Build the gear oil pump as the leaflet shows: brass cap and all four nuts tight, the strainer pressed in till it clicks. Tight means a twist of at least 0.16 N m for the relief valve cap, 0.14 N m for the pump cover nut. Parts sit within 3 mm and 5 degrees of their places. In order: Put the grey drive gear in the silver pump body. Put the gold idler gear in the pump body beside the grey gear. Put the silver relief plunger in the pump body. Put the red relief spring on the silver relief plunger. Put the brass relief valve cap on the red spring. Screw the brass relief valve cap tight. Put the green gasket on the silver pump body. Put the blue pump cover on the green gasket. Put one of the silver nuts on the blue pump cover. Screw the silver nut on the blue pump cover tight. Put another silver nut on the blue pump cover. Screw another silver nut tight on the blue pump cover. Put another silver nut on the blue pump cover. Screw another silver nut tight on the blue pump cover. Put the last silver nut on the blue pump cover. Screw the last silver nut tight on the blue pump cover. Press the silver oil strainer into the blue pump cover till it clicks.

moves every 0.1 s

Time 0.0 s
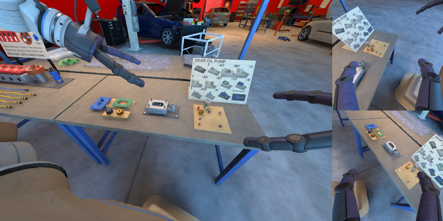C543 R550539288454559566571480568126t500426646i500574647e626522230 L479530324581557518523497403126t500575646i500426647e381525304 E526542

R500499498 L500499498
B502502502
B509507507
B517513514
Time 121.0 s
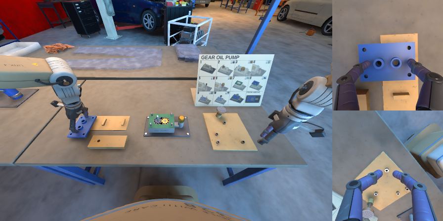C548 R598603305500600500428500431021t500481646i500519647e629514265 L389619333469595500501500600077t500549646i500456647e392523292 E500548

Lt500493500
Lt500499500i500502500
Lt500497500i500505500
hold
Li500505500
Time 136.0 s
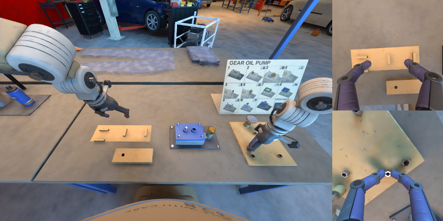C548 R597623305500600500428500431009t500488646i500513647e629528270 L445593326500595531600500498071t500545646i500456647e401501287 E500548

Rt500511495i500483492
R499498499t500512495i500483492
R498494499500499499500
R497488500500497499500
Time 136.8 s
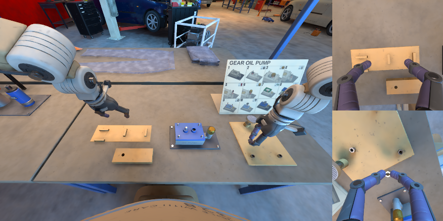C548 R590607307500600501452500413008t500488646i500512647e627521271 L445593326500595531600501498071t500545646i500456647e401501287 E500548

R472462506499466500500e477466513
R468470507500462499500e475472515
R465482508500458500500e473482519
R463492509499455500500e471489522
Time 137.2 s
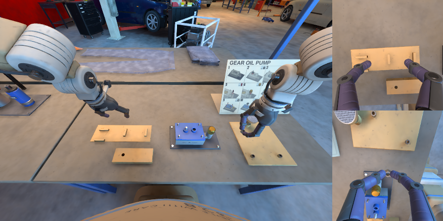C548 R576597311501600500510500401008t500488646i500512647e617509277 L445593326500595531600501498071t500545646i500456647e401501287 E500548

R463497509499454500500e469492523
R461499509500453501500e468493521
R462499509500453501500
R462499508500452500500
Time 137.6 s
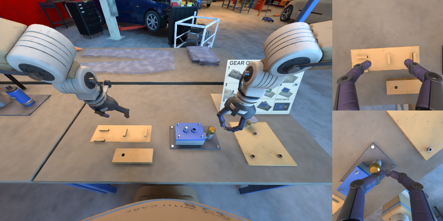C548 R559597315501600499574499433008t500488646i500512647e603506286 L445593326500595531600501498071t500545646i500456647e401501287 E500548

R462498509501453500500
R462498509501453501500
R462499509500452501500
R462499509500453500500
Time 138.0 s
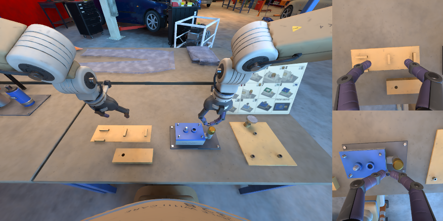C548 R543597319501600500600499498008t500488646i500512647e587504292 L445593326500595531600500498071t500545646i500456647e401501287 E500548

R462499509500453500500
R462499509500452501500
R463501509500453501500
R464504508501454501500
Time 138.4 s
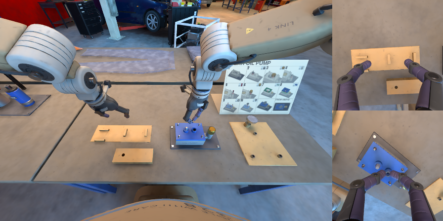C548 R526598324501600499576500565008t500488646i500512647e569504294 L445593326500595531600500498071t500545646i500456647e401501287 E500548

R467510507501458501500
R472514507500464501500
R480513505501473501500
R489509502501484501500
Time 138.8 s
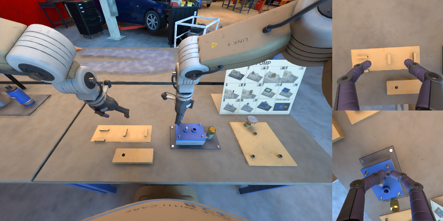C548 R515603327501600500537500593008t500488646i500512647e555507295 L445594326500595531600500498071t500545646i500456647e401501287 E500548

R496504500501492500500
hold
R501499499
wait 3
R502499499
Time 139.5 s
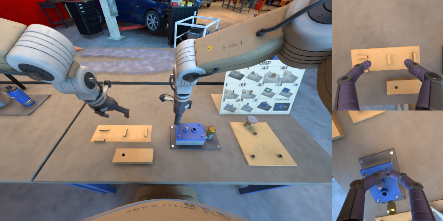C548 R514604327501600500533499594008t500488646i500512647e553508295 L445593326500595531600500498071t500545646i500456647e401501287 E500548

R503499499
hold
hold
hold
R501500499500500501500
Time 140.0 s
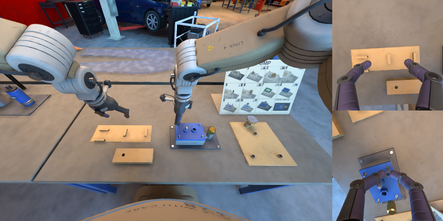C548 R514604327501600500533499594008t500488646i500512647e554508295 L445593326500595531600500498071t500545646i500456647e401501287 E500548

R501501499
R501502498
R501503498
R501503499
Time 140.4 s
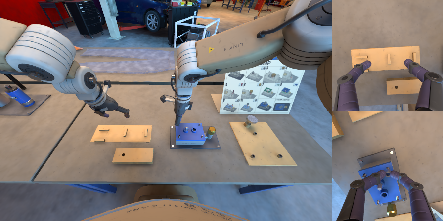C548 R514606327500600500533500594008t500488646i500512647e554509295 L445593326500595531600500498071t500545646i500456647e401501287 E500548

R501503499
R501504499
R501504499
R501503499
